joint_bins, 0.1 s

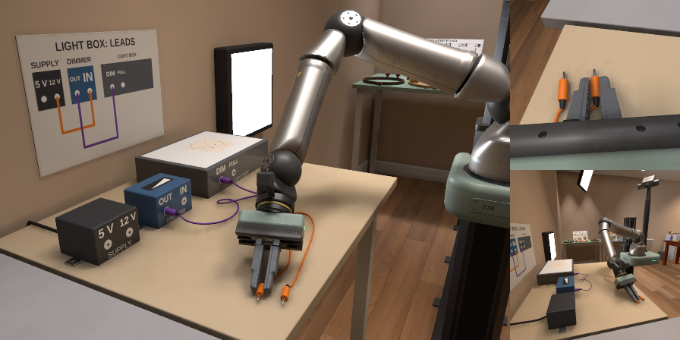R joints 84 66 48 103 -128 -13 -130, 551 -333 816, 78 22 -58, 27 -96 0, 10. Torso joints 503. Base. Camera 1092 -58 1220, -83 -44 -33, -47 88 0

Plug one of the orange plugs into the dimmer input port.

128 124 127 129 128 125 130 1 128 128 128 128
